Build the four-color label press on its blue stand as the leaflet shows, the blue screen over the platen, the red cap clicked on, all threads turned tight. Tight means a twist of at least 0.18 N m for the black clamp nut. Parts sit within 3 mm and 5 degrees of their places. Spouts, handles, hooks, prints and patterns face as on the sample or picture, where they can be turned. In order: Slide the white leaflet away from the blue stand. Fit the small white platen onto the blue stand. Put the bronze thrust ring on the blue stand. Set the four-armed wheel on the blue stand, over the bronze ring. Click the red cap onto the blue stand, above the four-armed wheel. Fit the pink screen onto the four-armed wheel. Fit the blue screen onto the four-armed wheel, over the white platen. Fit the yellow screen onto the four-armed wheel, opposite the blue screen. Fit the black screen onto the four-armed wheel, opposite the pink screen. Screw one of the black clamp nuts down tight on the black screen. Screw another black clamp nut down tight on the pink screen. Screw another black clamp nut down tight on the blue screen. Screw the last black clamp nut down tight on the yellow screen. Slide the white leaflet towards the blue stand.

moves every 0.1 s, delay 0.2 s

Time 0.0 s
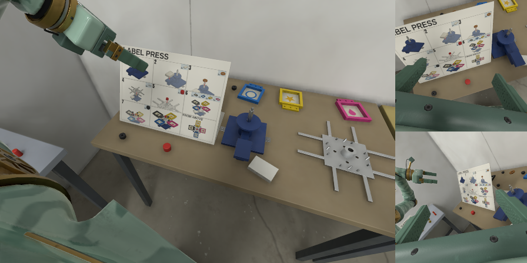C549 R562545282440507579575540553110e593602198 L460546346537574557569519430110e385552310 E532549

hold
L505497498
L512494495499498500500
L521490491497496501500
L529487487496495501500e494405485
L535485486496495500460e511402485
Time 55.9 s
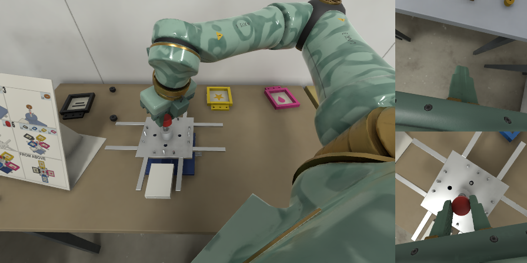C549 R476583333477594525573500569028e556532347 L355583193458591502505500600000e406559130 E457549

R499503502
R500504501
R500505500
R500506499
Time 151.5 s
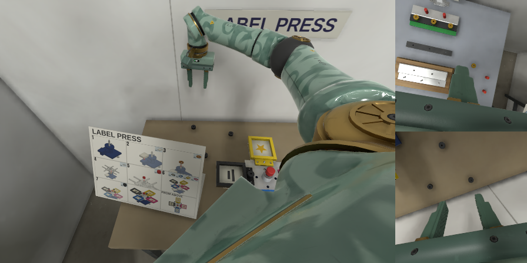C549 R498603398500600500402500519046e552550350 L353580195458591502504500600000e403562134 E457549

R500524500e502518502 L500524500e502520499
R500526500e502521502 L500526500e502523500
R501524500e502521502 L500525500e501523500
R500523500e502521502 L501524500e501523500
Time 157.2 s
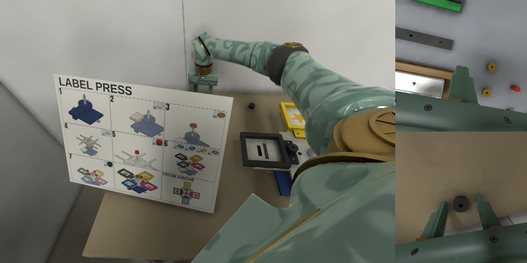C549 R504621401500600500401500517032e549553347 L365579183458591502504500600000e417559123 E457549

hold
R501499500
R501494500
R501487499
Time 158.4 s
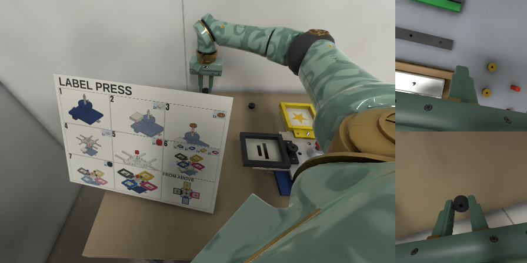C549 R506606395500600500401500517024e559546347 L365579183458591502504500600000e417559123 E457549

hold
hold
B500500498
B500500490
B500500478
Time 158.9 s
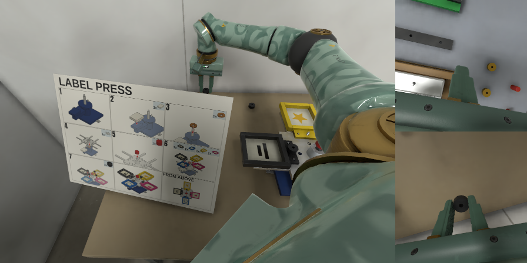C549 R506606394500600500401500517024e560546347 L365579183458591502504500600000e417559122 E457549

B500500466
B501500456
B501500447
B501500438
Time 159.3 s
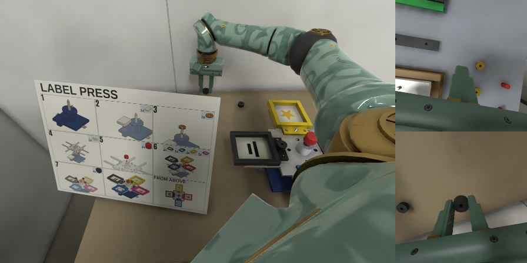C549 R506606394500600500401500517024e557546347 L365579183458591502504500600000e419559121 E457549

B501499431
B501499427
B500500424
B500500422
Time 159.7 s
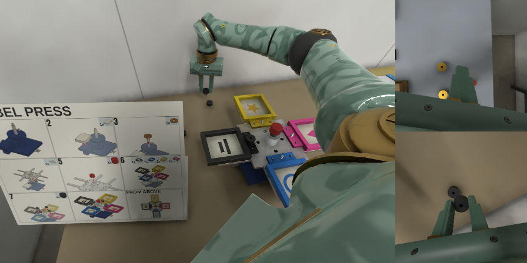C549 R506606394500600500401500517024e556546348 L365579183458591502504500600000e420559120 E457549

B501500422
B501500424
B501500427
B501499434
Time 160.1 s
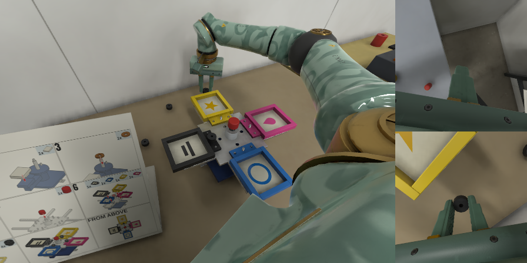C549 R506606394500600500401500517024e556546348 L365579183458591502504500600000e420559120 E457549

B501499441
B500500450
B500500459
B500500469
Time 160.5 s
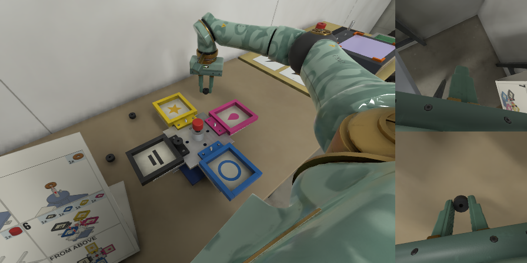C549 R506606394500600500401500517024e557546347 L365579183458591502504500600000e419559120 E457549

B501500481
B500500492
hold
hold
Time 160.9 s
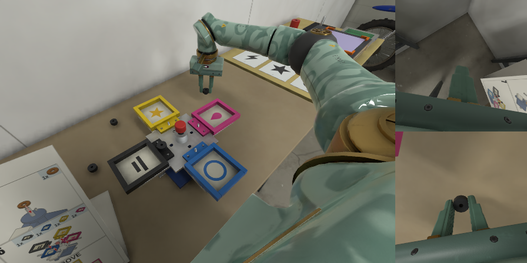C549 R506606394500600500401500517024e559546346 L365579183458591502504500600000e417559122 E457549

hold
hold
E502500
E518500
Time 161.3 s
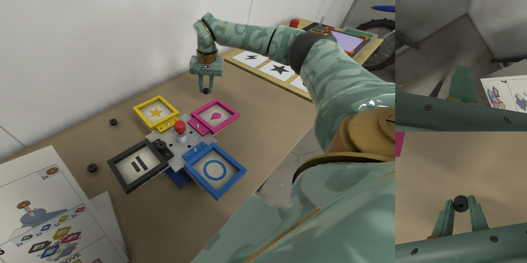C549 R506606394500600500401500517024e560546347 L365579183458591502504500600000e417559122 E457549

E547500
E581500
E610500
E626500
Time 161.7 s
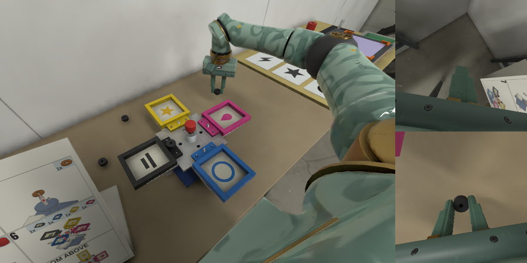C549 R523606392500600500404500527024e572546339 L360579197458591506515500599000e406559132 E463549

E624500
E605500
E572500
hold
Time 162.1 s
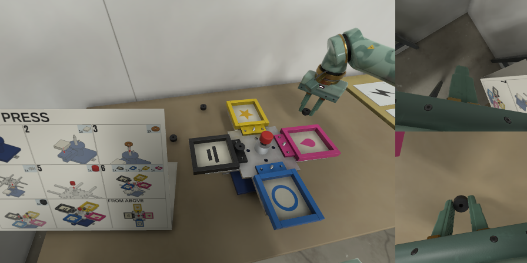C549 R599606358500600500430500571024e615546288 L361579269467591526562500579000e369559189 E493549

hold
hold
hold
hold
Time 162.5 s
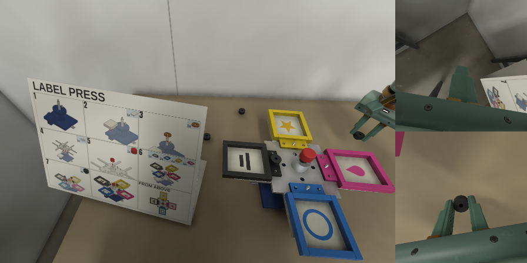C549 R621606337500600500444500583024e624546265 L371579293472591532575500566000e363559214 E504549

hold
R499499499
R495495497500498500500
R490490493500496500500
R481481487500492500500
R471474481500487500500
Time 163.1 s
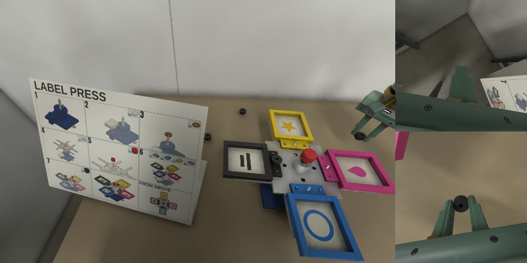C549 R620604336500600500443500582024e624545264 L371579294472591532575500566000e363559214 E504549

R463471475500484500500
R457472472499482501500
R454477470499480501500
R452483469499479501500
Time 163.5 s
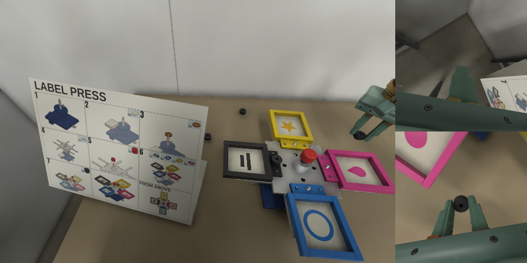C549 R607594327501600501428500569024e627541258 L371579294472591532575500566000e363559214 E504549

R454491469499480500500
R458497472499482500500
R464501477499485501500
R472503482500488501500
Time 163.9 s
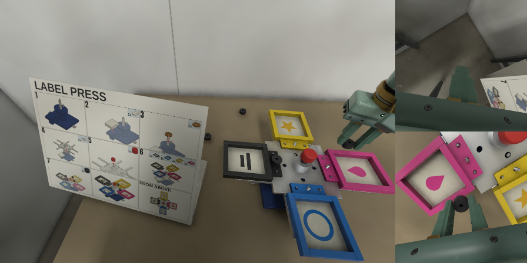C549 R587588315501600501411501545024e629539256 L371579294472591532575500566000e363559214 E504549

R481503488500492501500
R489502493500495501500
R495501496
hold
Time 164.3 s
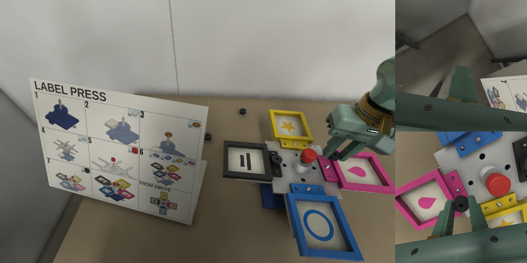C549 R577589308500600501405500531024e628539257 L371579294472591532575500566000e363559214 E504549

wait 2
R501500500
R501502499499500500500
R502504497
R502505497
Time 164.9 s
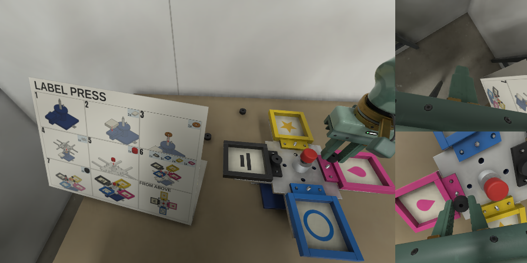C549 R576589307500600501404500529024e628540257 L371579294472591532575500566000e363559214 E504549

R503504497
R503504497499500501500
R502504498
R501504499
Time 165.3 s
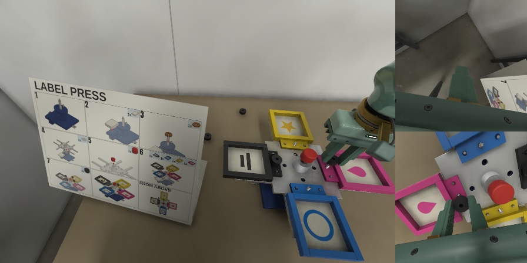C549 R577591306500600500404500529024e629540256 L371579294472591532575500566000e363559214 E504549

R500504500
R500505500
R500505499
R500504499
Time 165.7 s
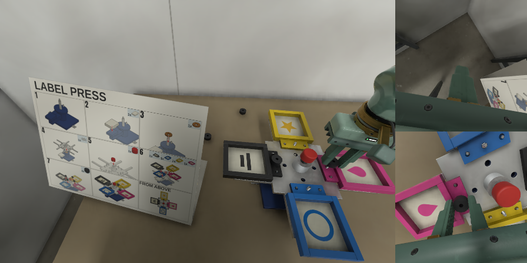C549 R577593306499600499404499529024e629541255 L371579294472591532575500566000e363559214 E504549

R500503500
hold
hold
hold
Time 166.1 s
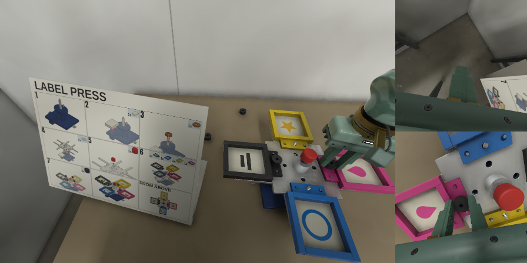C549 R577595306499600499404500529024e629542255 L371579294472591532575500566000e363559214 E504549

R500501500500508500500
R501502500500519500500
R501502500500535500500
R501502500500549500500
